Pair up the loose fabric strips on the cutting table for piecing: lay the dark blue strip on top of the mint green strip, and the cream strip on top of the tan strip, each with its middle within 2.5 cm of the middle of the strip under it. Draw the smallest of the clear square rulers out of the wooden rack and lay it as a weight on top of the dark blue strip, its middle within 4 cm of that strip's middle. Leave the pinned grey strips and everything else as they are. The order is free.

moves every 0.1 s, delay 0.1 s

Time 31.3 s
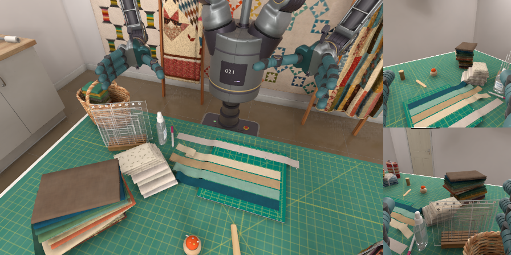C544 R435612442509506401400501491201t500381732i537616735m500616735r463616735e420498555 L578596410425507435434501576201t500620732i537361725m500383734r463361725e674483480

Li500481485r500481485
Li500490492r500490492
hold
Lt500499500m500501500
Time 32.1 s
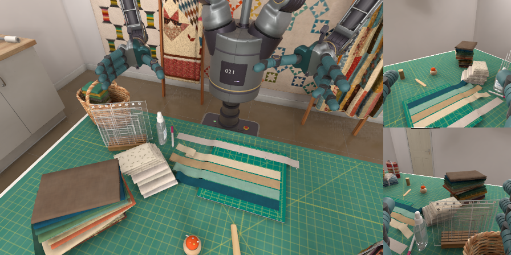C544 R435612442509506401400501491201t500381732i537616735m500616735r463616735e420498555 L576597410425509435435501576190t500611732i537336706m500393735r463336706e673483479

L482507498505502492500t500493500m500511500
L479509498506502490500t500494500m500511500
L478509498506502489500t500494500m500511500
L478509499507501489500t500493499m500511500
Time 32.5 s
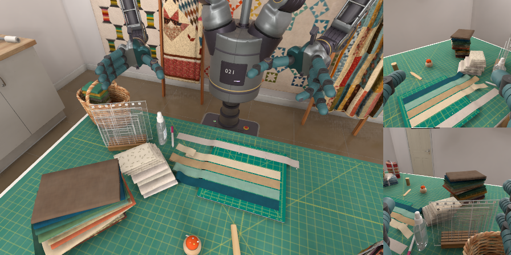C544 R435612442509506401400501491201t500381732i537616735m500616735r463616735e420498555 L568602409424522439438503578167t500602733i537336707m500407735r463336707e667478481

L478508500507501488500t500492499m500511500
L477509500506501488500t500492499m500511500
L478509499506501488500t500491500m500512500
L477509499506502488500t500491500m500512500
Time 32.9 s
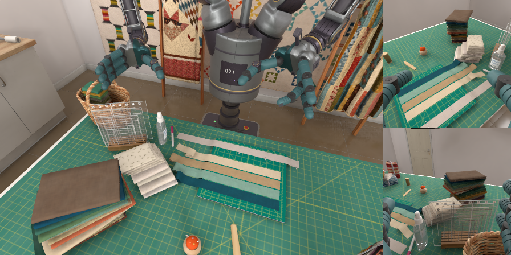C544 R435612442509506401400501491201t500381732i537616735m500616735r463616735e420498555 L557607408427539443440506580144t500593732i537336707m500420735r463336707e659472483

L477508499506502488500t500491500m500512500
L478509498506502489500t500490500m500512500
L478509498506502489500t500490500m500512500
L478509498506501489500t500490500m500512500
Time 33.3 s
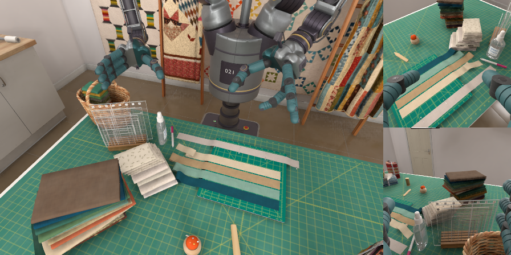C544 R435612442509506401400501491201t500381732i537616735m500616735r463616735e420498555 L545614407434556451445508583115t500581732i537336707m500437735r463336707e649468482

L477508499506501489500t500490500m500512500
L477508498506502489500t500490500m500512500
L477509498506502489500t500491500m500512500
L477509498506502489500t500488500m500512500
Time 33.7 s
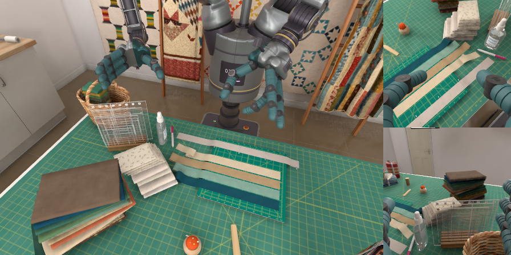C544 R435612442509506401400501491201t500381732i537616735m500616735r463616735e420498555 L536619406441569458448508585093t500571732i537336707m500450735r463336707e641466480

L478508498505502489500t500488500m500506500
R501498501 L479508498505502490500t500488500m500506500
L480508498504501490500t500488500
L479509498504501489500t500488500
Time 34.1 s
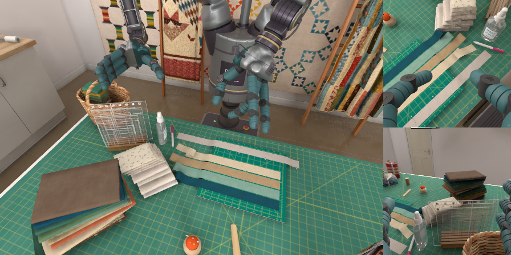C544 R434612442509506401400501491201t500381732i537616735m500616735r463616735e420498555 L526624405451581467452507587070t500558732i537336707m500459735r463336707e625465477

L478509497504501490500t500488500
L479510497504499491500t500498500m500501500
L482510498503498492500t500498499i500502501m500505499r500502501
L485510499502496493500t500496500i500501500m500500499r500501500
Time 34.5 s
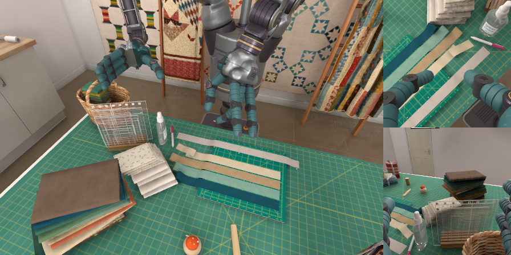C544 R434612442509506401400501491201t500381732i537616735m500616735r463616735e420498555 L516630404464590475454506588058t500549732i537337707m500462735r463337707e601466476

L488510499501493495500i500499499m500499500r500499499
L490511500501492497500t500495500
L491511500501492497500t500499500i500499500m500501500r500499500
L492511499500491497500t500497499i500505504m500506499r500505504
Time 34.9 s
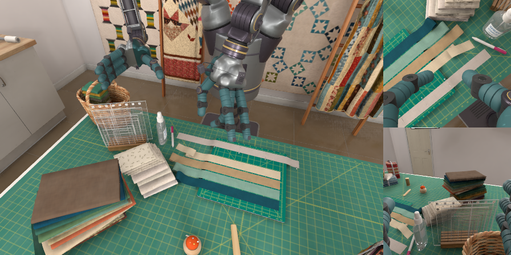C544 R434612443509506401400501491201t500381732i537616735m500616735r463616735e420498555 L511635404471592475446506584054t500544732i537335706m500462734r463335706e588467477

L491511500500491497500t500498500i500501501m500499500r500501501
L490511500501491498500i500498498r500498498
L491510499501491498500
R502498501 L491511500501492497500i500496496r500496496
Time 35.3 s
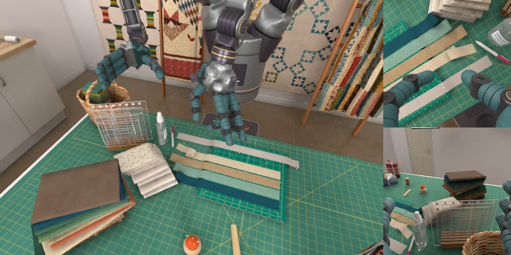C544 R434612442509506401400501491201t500381732i537616735m500616735r463616735e420498555 L506641404479594474434505575052t500542732i537339709m500462734r463339709e570471480

L491511500501492497500i500496496r500496496
L491511500500492497500
L490511500500492498500
L491510500501492498500
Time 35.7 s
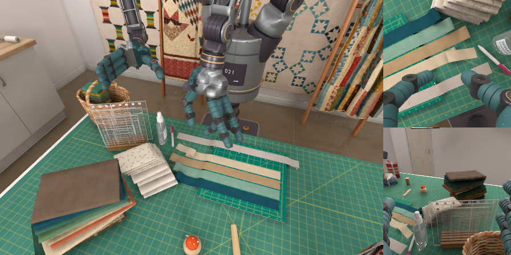C544 R434612443509506401400501491201t500381732i537616735m500616735r463616735e420498555 L502647403486596475425506566052t500542732i537339710m500461734r463339710e557476483

L491510500501492498500
L493509500501493498500
L493507501500495499500
L497504500500497499500
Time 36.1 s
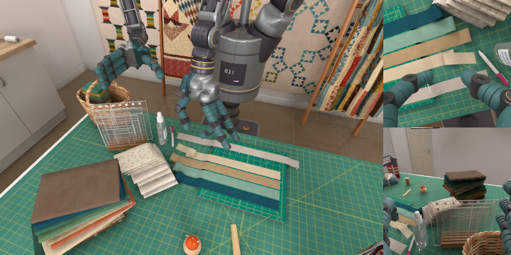C544 R434612442509507401400501491201t500381732i537616735m500616735r463616735e420498555 L498651403492597476418507557052t500542732i537339710m500461734r463339710e547482485

L499501500500498499500
hold
hold
hold
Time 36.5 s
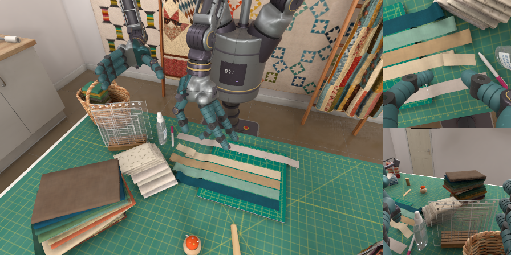C544 R434612443509506401400501491201t500381732i537616735m500616735r463616735e420498555 L498652403493597476417508555052t500542732i537339710m500461734r463339710e545483485

hold
hold
L502498501
L503497501
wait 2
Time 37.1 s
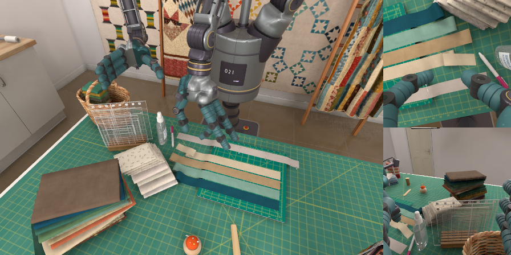C544 R434612443509506401400502491201t500381732i537616735m500616735r463616735e420498555 L498652403493597476417508556052t500542732i537339710m500461734r463339710e545483486

hold
L501499501i500497497r500497497
L499502501501500500500t500499500m500501500
L497506500503499498500t500496499i500499499m500506499r500499499
L494513498505499496500t500499500i500496496m500501500r500496496
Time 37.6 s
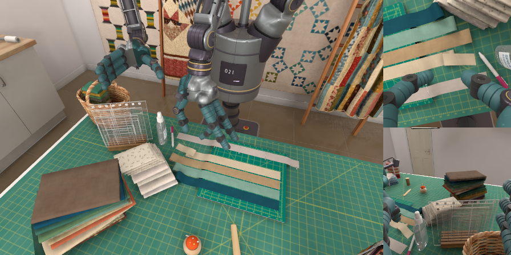C544 R435612443509506401400501491201t500381732i537616735m500616735r463616735e420498555 L497653403494597477417508555051t500542732i537340711m500462734r463340711e544485484

L491519497507499495500t500496499i500497497m500505499r500497497
L490524496509499495500t500500501i500494494m500499501r500494494
L489524496509500495500i500494494r500494494
L491522498507500496500i500496496r500496496
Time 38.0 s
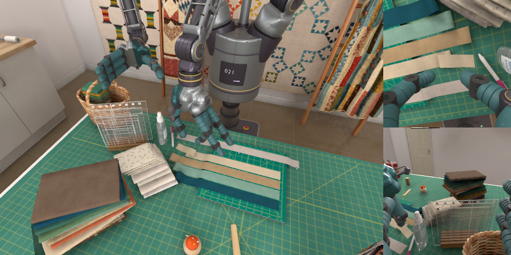C544 R434612443509507401400501491201t500381732i537616735m500616735r463616735e420498555 L494661402501599487417508555045t500539731i537342712m500465734r463342712e539495479

L494518499505500498500
L498514500502500500500i500496496r500496496
L500510500500500501500i500496496r500496496
L501506501i500496496r500496496
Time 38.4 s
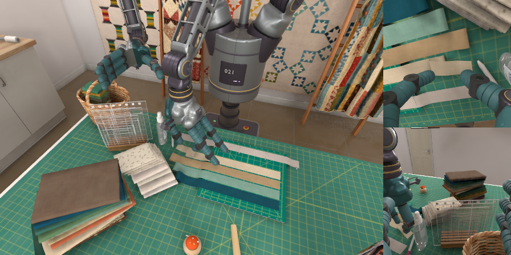C544 R434612442509507401400501491201t500381732i537616735m500616735r463616735e420498555 L490670401507600496417508555048t500540732i537344714m500464735r463344714e534507472

L501502500i500496497r500496497
L501500500
hold
Li500494494r500494494
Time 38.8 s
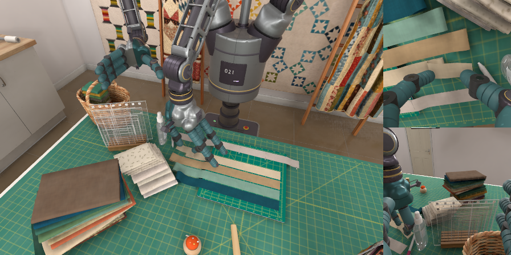C544 R434612443509506401400502491201t500381732i537616735m500616735r463616735e420498555 L490672401506600496417508555048t500540732i537343713m500464735r463343713e534509472

Li500494494r500494494
Li500494494r500494494
L501499501i500493494r500493494
L502500501
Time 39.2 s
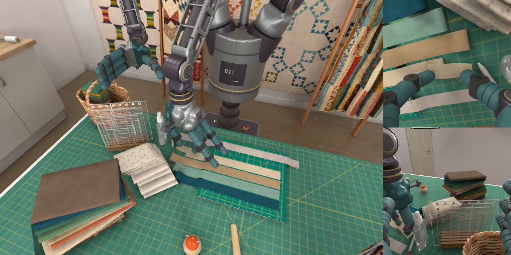C544 R434612443509506401400502491201t500381732i537616735m500616735r463616735e420498555 L490672401506600496417508555048t500540732i537343713m500464735r463343713e534509472

L502501501
Li500497497r500497497
L501500501
hold
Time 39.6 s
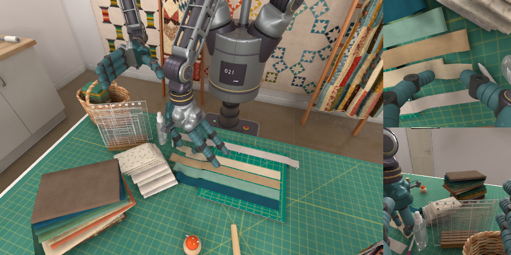C544 R434612443509506401400501491201t500381732i537616735m500616735r463616735e420498555 L490673401506600496417508555048t500540732i537337708m500464735r463337708e534509471

Li500496497r500496496
hold
Lt500500499
Li500498498
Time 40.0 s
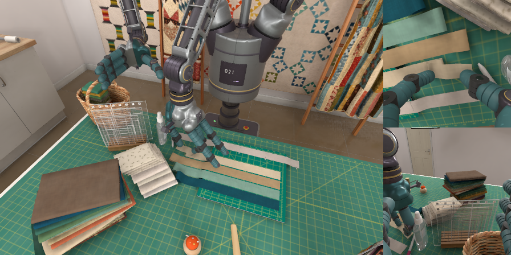C544 R434612443509506401400501491201t500381732i537616735m500616735r463616735e420498555 L490673401506600496417507555047t500539732i537337708m500464735r463339710e534509471

L502500500t500499500m500501500r500497497
L502500500499500499500t500497500i500501500m500505499r500498498
L503499500499500498500t500494499i500504503m500509497r500502502
L503500499498500497500t500490498i500508507m500513496r500507505
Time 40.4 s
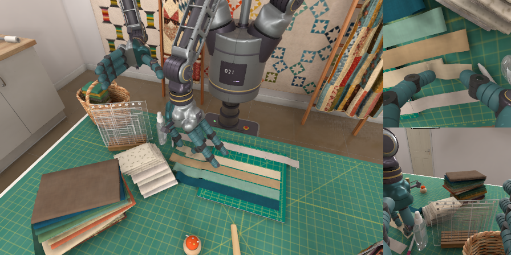C544 R434612443509506401400501491201t500381732i537616735m500616735r463616735e420498555 L490673402506600495417508555044t500539732i537341711m500466734r463340711e534509471

L503500499498500497500t500491498i500508507m500511497r500510508
L504499499498500497500t500492498i500508506m500508498r500510508
L504499499t500493499i500507505m500505499r500506504
L503499499498500498500t500494499i500507505m500504499
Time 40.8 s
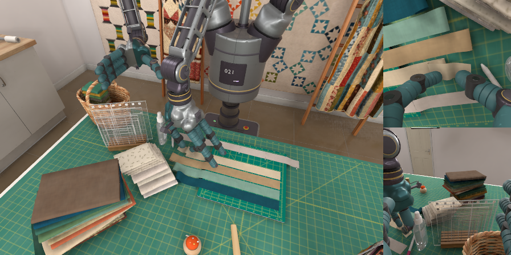C544 R434612442509506401400502491201t500381732i537616735m500616735r463616735e420498555 L491673401510599494417512555022t500530730i537352720m500479731r463353721e531510473

L503499499498500498500m500504500r500503502
L501499500498500498500t500496500r500506504
L502499500499500498500t500497500m500503500
L503500500499500498500t500496500m500503500r500503502
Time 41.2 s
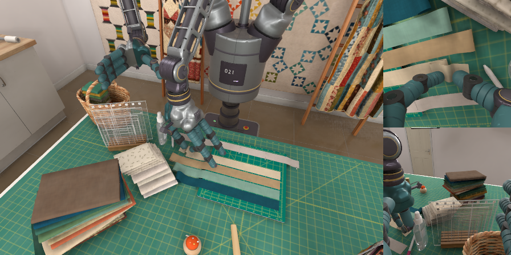C544 R434612443509506401400502491201t500381732i537616735m500616735r463616735e420498555 L492673400513599492418515555012t500524729i537358724m500483730r463360726e529511475

L504500500498500498500m500504500r500501500
L504500499498500498500t500496500
L504500499499500498500t500496500m500503500r500501500
L504500500499500498500t500496500m500503500r500505502
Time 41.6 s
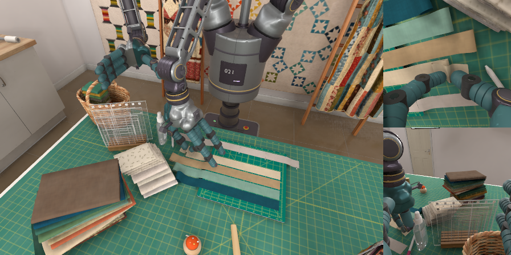C544 R434612443509506401400501491201t500381732i537616735m500616735r463616735e420498555 L492674400515598490418518555005t500521729i537358724m500487730r463362726e527512477

Lr500506503
Lm500501500r500507503
Lt500500501m500498501r500507503
Lt500501501i500498499m500496502r500504502
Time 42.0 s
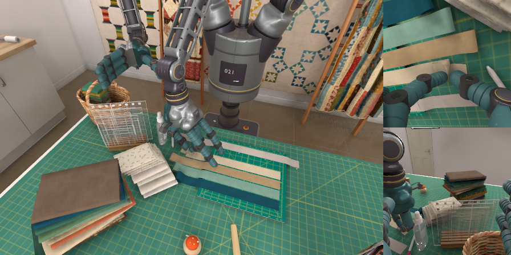C544 R434612443509506401400501491201t500381732i537616735m500616735r463616735e420498555 L493674400516598489418519554001t500519729i537358724m500489731r463370730e526512478

Lt500500501i500496497m500499501r500497498
Lt500497500m500505499r500497499
Lt500496499i500498499r500501500
Lt500496499i500499499m500506498r500504502
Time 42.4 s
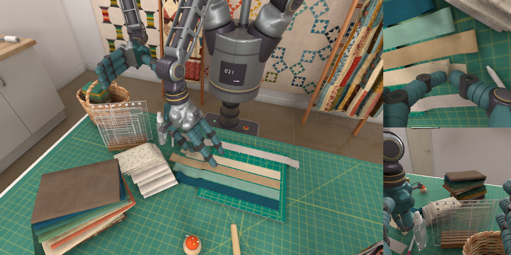C544 R434612443509506401400501491201t500381732i537616735m500616735r463616735e420498555 L493674400516598489418519554000t500518729i537358725m500489731r463369729e526512478

Lt500495499r500505502
Lm500505498r500504502
Li500504502
L501498501500500500500i500506503
L502498501i500506504m500506498
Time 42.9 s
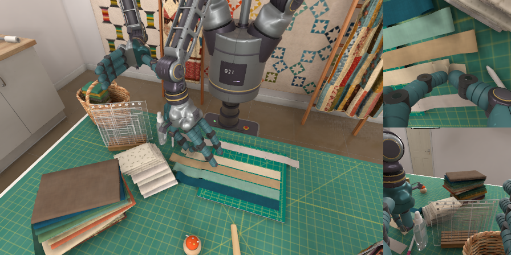C544 R434612443509506401400501491201t500381732i537616735m500616735r463616735e420498555 L493673400516598489418519554000t500517730i537359724m500489731r463375732e526512478

L502497500i500507503r500501500
L503492500t500495499
L503487500i500503501
L508480499499499501500i500506502m500507498
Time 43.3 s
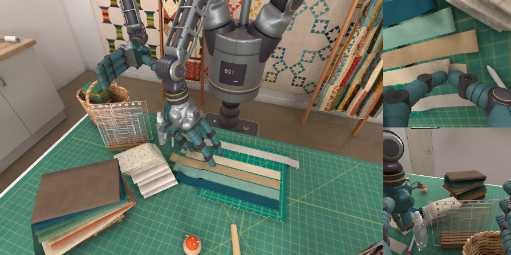C544 R434612442509506401400502491201t500381732i537616735m500616735r463616735e420498555 L493673400516598489418519554000t500517730i537368729m500489732r463376732e527512478

L514474497498499501500t500495498i500507503
L522466495498498502500t500494498m500508497
L528460493497498502500
L532457491497497503500
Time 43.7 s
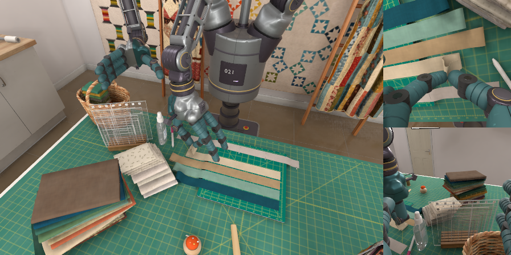C544 R434612443510506401400502491201t500381732i537616735m500616735r463616735e420498555 L500660397514598486417519552000t500516731i537375732m500489732r463376732e534497481

L534457491497497503500
L535457490497497502500
L534456490497497502500
L534456490497497502500
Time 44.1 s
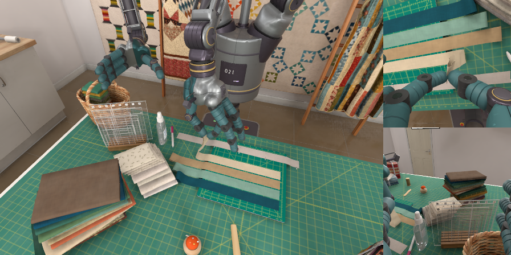C544 R435612443510506401400502490201t500381732i537616735m500616735r463616735e420498555 L514642393509598481414517548000t500516731i537375732m500489732r463376732e548481485

L535456490497497501500
L535456490497497501500
L534456490498497501500
L533456490499498500500
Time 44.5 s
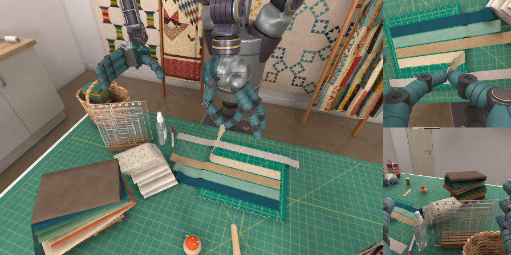C544 R434612443510506401400502490201t500381732i537616735m500616735r463616735e420498555 L528623388505597476411516544000t500516731i537375732m500489732r463376732e563468491

L533456490499498500500
L533455489
L534455489499499499500
L534455489499499499500
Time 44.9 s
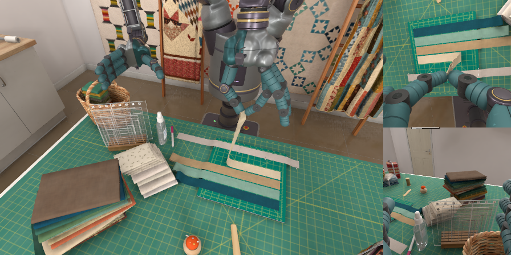C544 R435612443510506401400502490201t500381732i537616735m500616735r463616735e420498555 L542604383504596474410515542000t500516731i537375732m500489732r463376732e577460495

L534456490499499500500
L534455490500498500500
L533455489500498500500
L533455489499499499500
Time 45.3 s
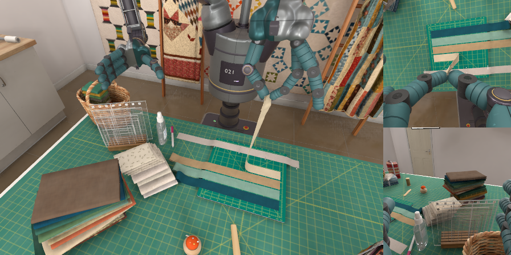C544 R435612443510506401400502490201t500381732i537616735m500616735r463616735e420498555 L556585379503596472409514540000t500516731i537375732m500489732r463376732e591454499

L533456490499499499500
L534455490499499500500
L534455489499499500500
L531459490
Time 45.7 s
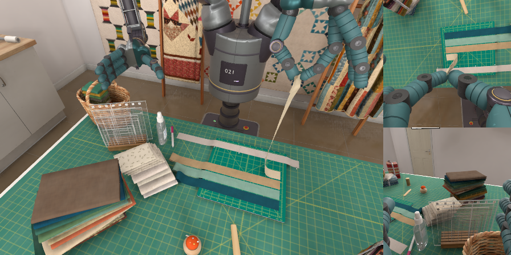C544 R434612443510506401400502491201t500381732i537616735m500616735r463616735e420498555 L570566374502595470409514539000t500516731i537375732m500489732r463376732e603451503

L527465492500499500500
L520474493
L514482495500499499500
L508490496
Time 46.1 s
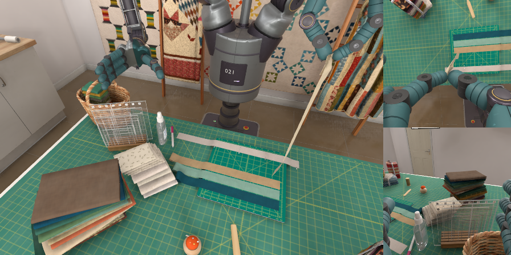C544 R435612443509506401400501491201t500381732i537616735m500616735r463616735e420498555 L579554371501595470409513539000t500516731i537375732m500489732r463376732e608450504

L505495496
L504498496
L505498496
L506498495499500500500
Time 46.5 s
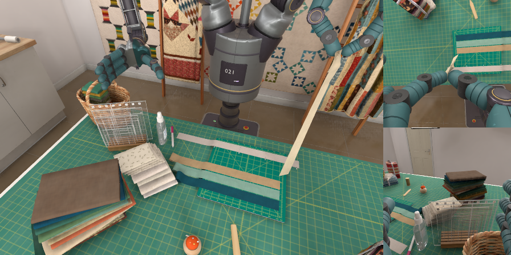C544 R434612442509506401400502491201t500381732i537616735m500616735r463616735e420498555 L581552369502595470409514538000t500516731i537375732m500489732r463376732e607451502

L507498493
L507498492
L507498491
L508498490
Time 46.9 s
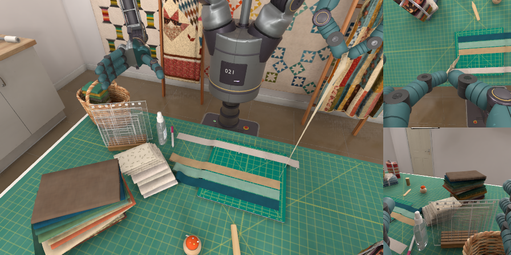C544 R435612443509506401400501491201t500381732i537616735m500616735r463616735e420498555 L583551366502595470409514538000t500516731i537375732m500489732r463376732e607452500

L508497490
L508497491
L507498493
L507498494
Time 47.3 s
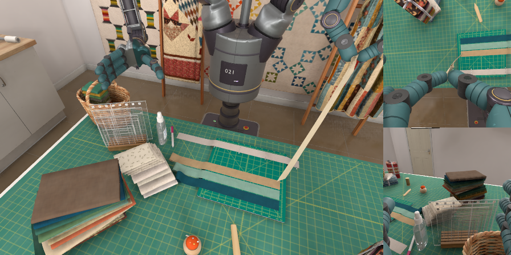C544 R434612442509507401400501491201t500381732i537616735m500616735r463616735e420498555 L586551361502595470409514538000t500516731i537375732m500489732r463376732e606453496

L506498495
L505498496
L504498497
L503498498
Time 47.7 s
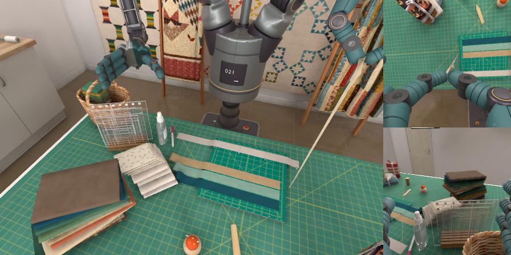C544 R434612443509506401400501491201t500381732i537616735m500616735r463616735e420498555 L588551358502595470409514538000t500516731i537375732m500489732r463376732e605455494

L503499499
hold
hold
hold
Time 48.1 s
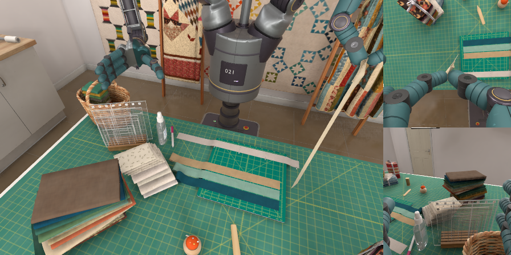C544 R434612443509506401400501491201t500381732i537616735m500616735r463616735e420498555 L588551357502595470409514538000t500516731i537375732m500489732r463376732e605455494

hold
hold
hold
hold
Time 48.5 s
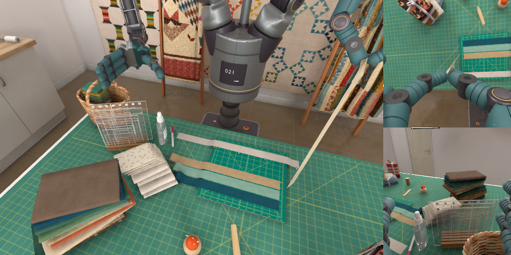C544 R434612443509506401400502491201t500381732i537616735m500616735r463616735e420498555 L588551357502595469409514538000t500516731i537375732m500489732r463376732e605455494

hold
hold
hold
hold
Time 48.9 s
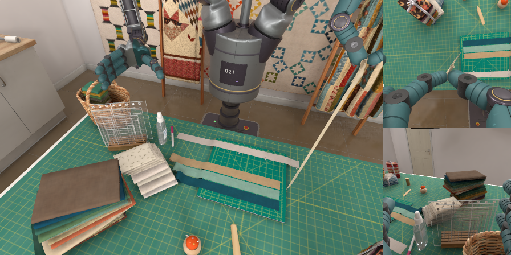C544 R434612443509506401400502491201t500381732i537616735m500616735r463616735e420498555 L588551357502595469409514538000t500516731i537375732m500489732r463376732e605455494

hold
hold
hold
hold
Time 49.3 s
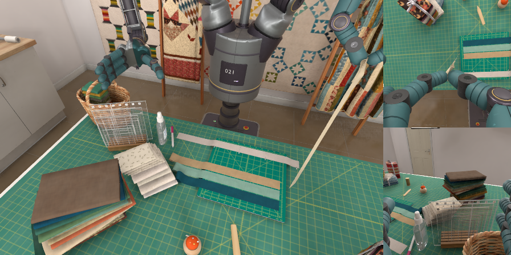C544 R434612443509506401400502491201t500381732i537616735m500616735r463616735e420498555 L588551357502595469409514538000t500516731i537375732m500489732r463376732e605455494

hold
hold
hold
hold
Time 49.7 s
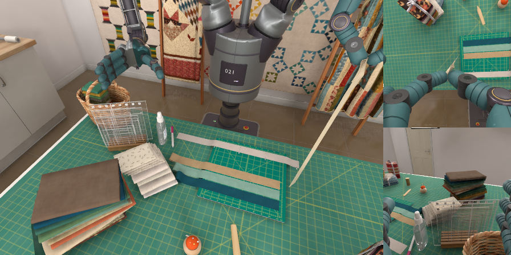C544 R434612443509506401400502491201t500381732i537616735m500616735r463616735e420498555 L588551357502595469409514538000t500516731i537375732m500489732r463376732e605455494

hold
hold
hold
hold
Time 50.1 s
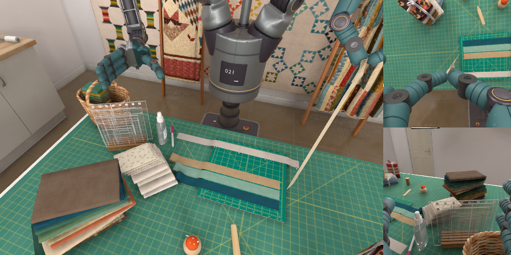C544 R434612443509506401400502491201t500381732i537616735m500616735r463616735e420498555 L588551357502595469409514538000t500516731i537375732m500489732r463376732e605455494

hold
L502500502
L503502503
L505506503
L505509504
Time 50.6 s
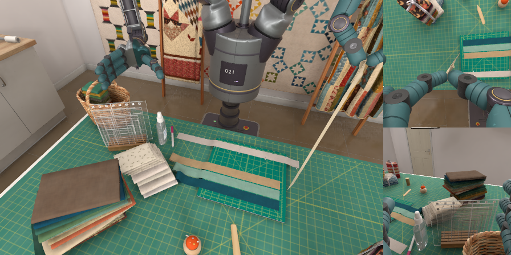C544 R434612443509506401400502491201t500381732i537616735m500616735r463616735e420498555 L588552358502595469409514538000t500516731i537375732m500489732r463376732e605455494

L503512505
L500514507
L495516507
L489518507
